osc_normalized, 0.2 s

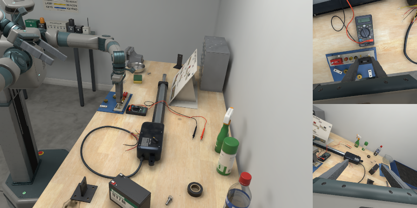R 360 -492 1360, 83 -24 -50, -12 -96 27, 128. L 589 -127 978, 0 0 -100, -26 -97 0, 48. Base. Camera 620 -1434 1721, 13 85 -51, 99 -12 6

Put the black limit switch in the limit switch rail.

[0.000, 0.000, 0.000, 0.000, 0.000, 0.000, -1.00, -0.001, -0.001, -0.003, 0.003, -0.006, 0.000, 0.41, 0.000, 0.000, 0.000]
